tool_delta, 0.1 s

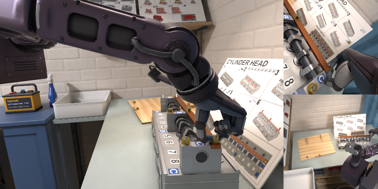R 130 167 321, 0 100 1, 93 0 37, 3, tips 15 27 90, 15 49 92, 6 36 60, -8 34 53, -18 33 48. Base. Camera 294, -1 21 98, 100 5 0

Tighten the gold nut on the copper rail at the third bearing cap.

R500499500500500503497t503522487i505479484m500500497r499500498l501500498
